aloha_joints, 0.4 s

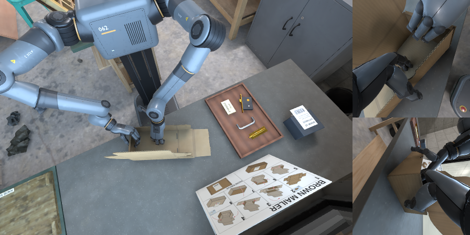R joints 89 66 -130 126 145 34 -101, 481 -146 845, 64 -3 -77, 17 98 11, 26, tips 17 25 124, 25 68 125, 6 68 125, -14 68 121. L joints 99 34 -127 111 55 -34 89, 461 3 834, -29 17 -94, -83 45 33, 77, tips 17 0 124, 28 -92 125, 6 -94 124, -17 -94 121. Torso joints 693. Base. Camera 770 68 1690, -38 5 -92, 30 95 -7
[1.733, 0.593, -2.219, 1.941, 0.966, -0.595, 1.551, 0.80, 0.017, 0.000, 0.124, 0.028, -0.092, 0.125, 0.006, -0.094, 0.124, -0.017, -0.094, 0.121, 1.559, 1.146, -2.262, 2.205, 2.531, 0.600, -1.758, 0.27, 0.017, 0.025, 0.124, 0.025, 0.068, 0.125, 0.006, 0.068, 0.125, -0.014, 0.068, 0.121, 0.693, 0.000, 0.000, 0.000]

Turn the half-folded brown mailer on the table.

[1.736, 0.570, -2.232, 1.921, 1.045, -0.583, 1.507, 1.00, 0.017, 0.011, 0.123, 0.031, -0.123, 0.115, 0.006, -0.114, 0.124, -0.018, -0.105, 0.121, 1.552, 1.153, -2.259, 2.187, 2.511, 0.579, -1.740, 0.11, 0.017, 0.033, 0.124, 0.024, 0.058, 0.125, 0.006, 0.058, 0.125, -0.014, 0.060, 0.121, 0.692, 0.000, 0.000, 0.000]
